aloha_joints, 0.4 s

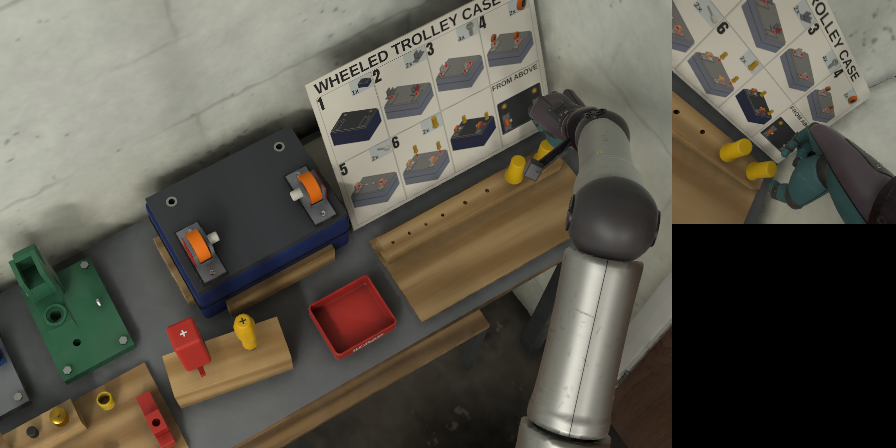R joints 22 55 -3 78 -117 -21 77, 677 -212 879, 8 -22 -97, 94 35 0, 23, tips 15 20 124, 15 73 125, 7 44 74, -10 40 66, -21 39 60. Torso joints 711. Base. Camera -82 262 2330, 42 -6 -91, -17 -99 -1
[0.380, 0.967, -0.056, 1.362, -2.048, -0.365, 1.345, 0.24, 0.015, 0.020, 0.124, 0.015, 0.073, 0.125, 0.007, 0.044, 0.074, -0.010, 0.040, 0.066, -0.021, 0.039, 0.060, 0.711, 0.000, 0.000, 0.000]

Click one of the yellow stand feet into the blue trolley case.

[0.378, 0.966, -0.052, 1.363, -2.048, -0.361, 1.347, 0.24, 0.015, 0.021, 0.124, 0.015, 0.074, 0.125, 0.007, 0.044, 0.074, -0.010, 0.040, 0.066, -0.021, 0.039, 0.060, 0.711, 0.000, 0.000, 0.000]
